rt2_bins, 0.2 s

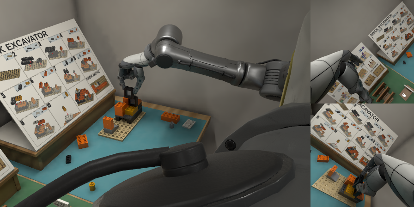R 716 -338 139, 17 3 -99, 95 25 17, 15, tips 15 27 134, 16 68 135, 7 48 68, -11 46 60. L 607 184 370, 0 0 -100, -100 0 0, 104, tips 9 10 133, 25 -112 135, 6 -113 135, -11 -113 131. Base. Camera 87 282 581, 55 -67 -50, -77 -63 0

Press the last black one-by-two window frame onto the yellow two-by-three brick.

0 128 128 118 129 129 133 254 128 128 128 128 128 128 128 128 128 128 128 128 128 128 128 128 128 128 0 128 128 128 128 128 128 128 128 128 128 128 128 128 128 128
